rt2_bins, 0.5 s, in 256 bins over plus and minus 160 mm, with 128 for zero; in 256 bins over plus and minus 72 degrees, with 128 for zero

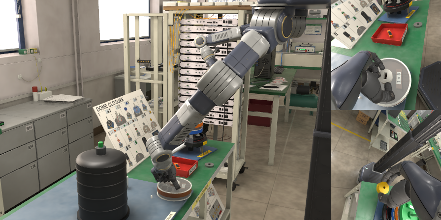R 410 -363 287, 0 0 -100, -95 32 0, 24, tips 15 25 124, 24 63 125, 6 64 125, -10 43 56, -22 42 51. L 362 280 38, -28 -25 -93, -68 74 0, 20, tips 17 -22 106, 17 -71 107, 6 -43 74, -10 -40 66, -22 -39 60. Base. Camera -111 1341 611, 42 -87 -25, -90 -44 0

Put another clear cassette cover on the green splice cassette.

0 128 128 128 128 128 128 232 128 128 128 128 128 128 128 128 128 128 128 128 128 128 128 128 128 135 128 128 128 245 128 126 127 128 131 127 128 128 124 128 128 124 128 128 125 128 128 128
